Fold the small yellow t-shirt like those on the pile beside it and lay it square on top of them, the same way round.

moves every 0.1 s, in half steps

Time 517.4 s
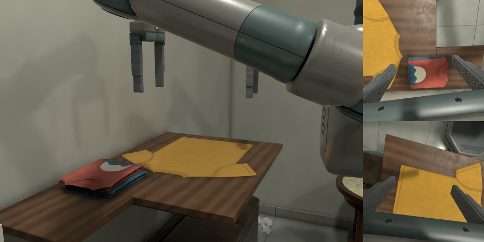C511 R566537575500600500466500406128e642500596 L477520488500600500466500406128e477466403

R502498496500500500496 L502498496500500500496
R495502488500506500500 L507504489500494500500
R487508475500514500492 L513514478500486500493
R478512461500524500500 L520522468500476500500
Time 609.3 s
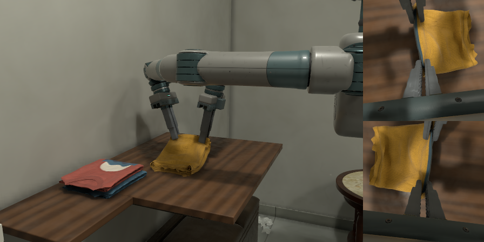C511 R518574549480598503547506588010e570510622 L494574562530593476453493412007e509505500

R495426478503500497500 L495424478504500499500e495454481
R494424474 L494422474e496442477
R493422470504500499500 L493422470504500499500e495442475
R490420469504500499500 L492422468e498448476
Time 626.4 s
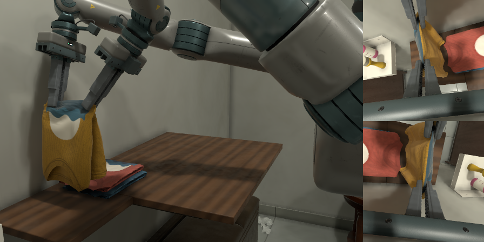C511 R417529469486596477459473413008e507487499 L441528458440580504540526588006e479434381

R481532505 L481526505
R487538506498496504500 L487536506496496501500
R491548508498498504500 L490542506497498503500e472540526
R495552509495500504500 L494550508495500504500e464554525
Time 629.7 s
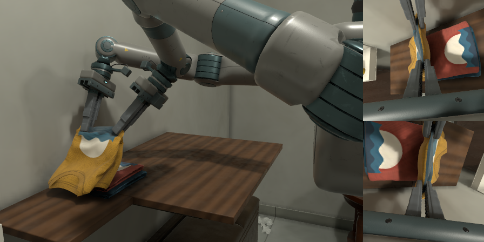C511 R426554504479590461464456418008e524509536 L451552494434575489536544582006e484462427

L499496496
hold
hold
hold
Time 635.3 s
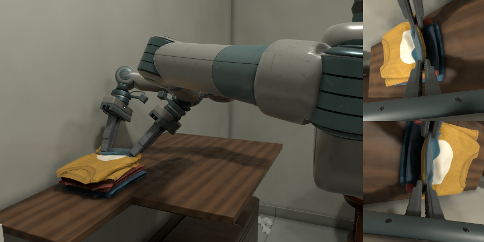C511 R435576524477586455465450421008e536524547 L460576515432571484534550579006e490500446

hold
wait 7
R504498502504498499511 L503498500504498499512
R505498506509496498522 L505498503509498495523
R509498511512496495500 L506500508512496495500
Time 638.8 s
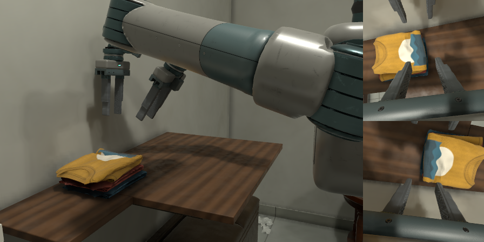C511 R441545531493600495457492410053e529497541 L469545518448584517543508590054e476480427

R497460474506500498510 L503460469505500496510
R495464473506500498500 L504462468
R495464473 L504464468503502497500
R495466473503502497500 L503466466503502497500
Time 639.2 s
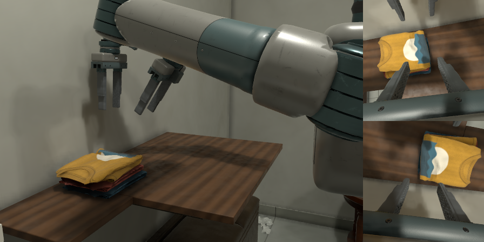C511 R440539528494600497457495410063e527493538 L470540513450584519544505590064e473477422

R495468473503502497500 L503466469505502496500
R498478478 L501476476
R500486487 L500486484
L502494493
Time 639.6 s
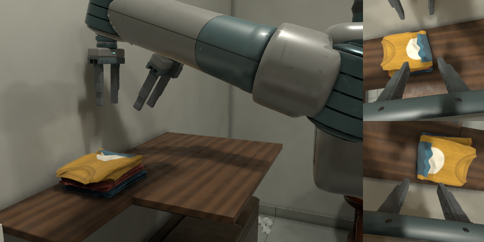C511 R439536525495600499456497410063e525490535 L470536510451585521544503590064e470474417

hold
hold
hold
R512496493501502502505 L508496485499500498505
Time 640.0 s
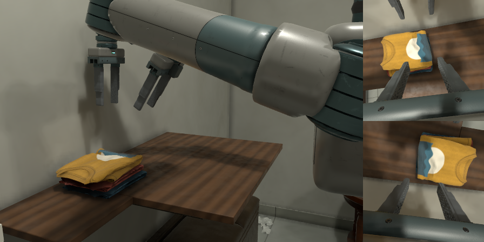C511 R439536525495600498456497410063e525490534 L470536510451585521544503590064e470474417

R524494491501504502514 L518494475499502498513
R538490489 L529490460497504497500
R548486489502506499512 L539488450496506498525
R560484484502508499500e534490537 L548484439495508497500
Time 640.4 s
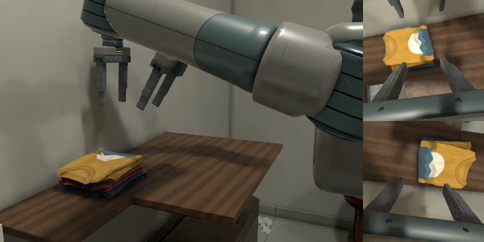C511 R445535524495600500454497411089e528490539 L474535504453586521546504588088e469473415

R568482482502510499513e542476541 L556482427493508495528
R579480479502512499500e554466546 L563480416492508494500
R586480478500512497512e558464545 L569480411492510494512
R586480478500512497500 L568480410492510494500
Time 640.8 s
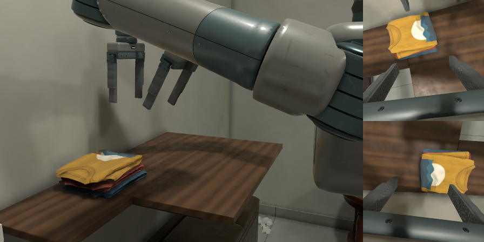C511 R457532521495600501448498414114e537485547 L484532491456588520551506586114e467469408

R581482479500512497509 L564482415492510494509
R573484481500510497500 L557482424492508494500
R562486484500510497505 L549486433494506492505e496480470
R551486486e527488517 L540488445495506494500e498484476
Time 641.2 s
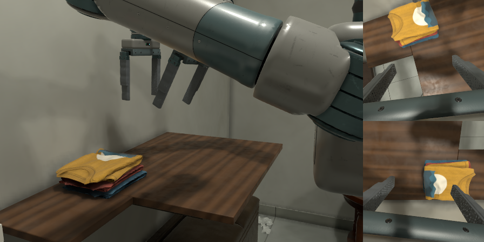C511 R469530518496600502443499418128e545483552 L493529480460590519555507583128e466465403

R541488489499506498500e523484512 L534490456
R526492491 L523492471
hold
L504498492499500498500
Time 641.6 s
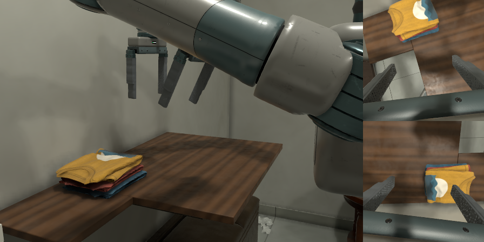C511 R473529517496600502442499419128e549480554 L497528475461590519557507582128e466463400

hold
hold
hold
hold
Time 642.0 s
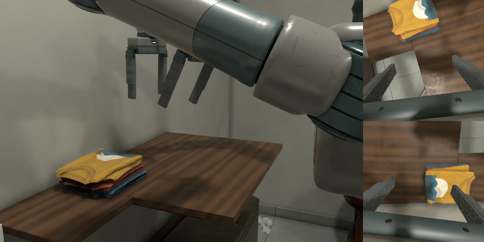C511 R473529517497600501442499419128e549480554 L497528475462591518557507582128e466463400

hold
R502496496
hold
hold
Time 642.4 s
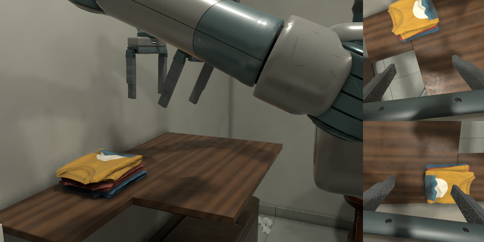C511 R473528517497600501442499419128e548480554 L497528475462591518557507582128e466463400

hold
hold
hold
hold
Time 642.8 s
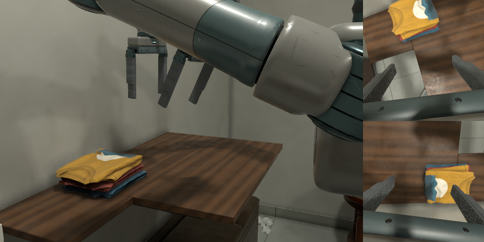C511 R473528517497600501442499419128e549480554 L497528475462591518557507582128e466463400

done
